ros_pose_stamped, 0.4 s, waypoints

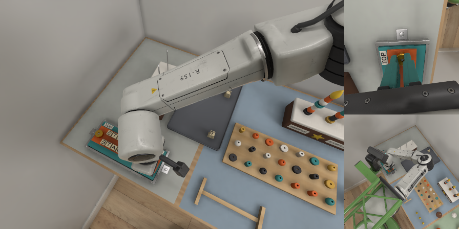R 577 278 853, 0 0 -100, -99 12 0, 13. Base. Head 11 64. Camera 503 207 1351, 43 8 -90, 19 -98 0
pose: {position: {x: 0.5768, y: 0.2782, z: 0.8526}, orientation: {x: -0.662, y: 0.749, z: 0.000, w: 0.001}}
gripper: {position: 0.0127}
base: {forward: 0.0000, left: 0.0000, turn_left: 0.000}
head: {pan: 0.190, tilt: 1.122}

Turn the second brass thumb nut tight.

pose: {position: {x: 0.5769, y: 0.2782, z: 0.8423}, orientation: {x: -0.438, y: 0.899, z: 0.000, w: 0.000}}
base: {forward: 0.0000, left: -0.0001, turn_left: 0.000}
head: {pan: 0.193, tilt: 1.120}
